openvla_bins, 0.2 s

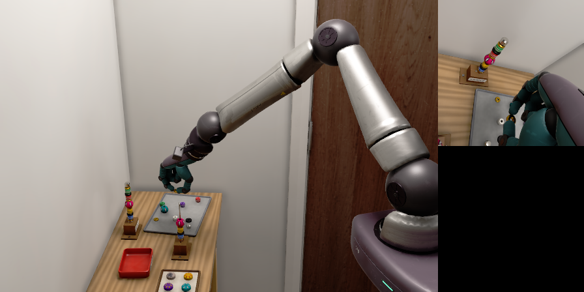R -114 123 1442, 1 91 41, -82 -23 53, 3, tips 18 33 107, 18 58 108, 6 43 69, -10 41 61, -21 40 55. Base. Camera 829, -2 -91 -41

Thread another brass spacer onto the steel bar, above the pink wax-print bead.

132 128 97 128 103 117 0 128 128 128 128 128 128 128 128 128 128 128 128 128 128 128 128 128 128
